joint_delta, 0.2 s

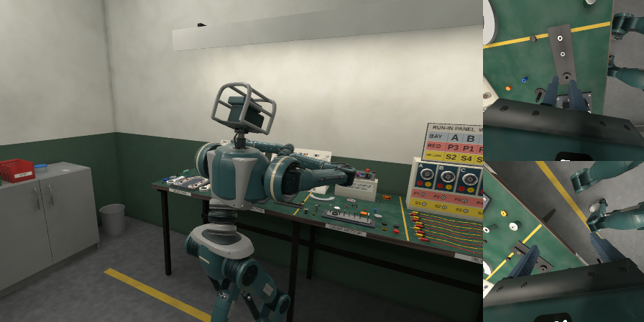R joints 86 24 -80 123 -90 99 -157, 319 -40 127, 2 -1 -100, -97 26 -2, 100. L joints 96 19 -93 86 -85 88 -31, 487 42 124, 2 -1 -100, -99 14 -2, 20. Torso joints 333. Base. Camera -785 -731 611, 72 65 -23, 67 -74 2

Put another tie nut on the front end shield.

L501470498474501499600500
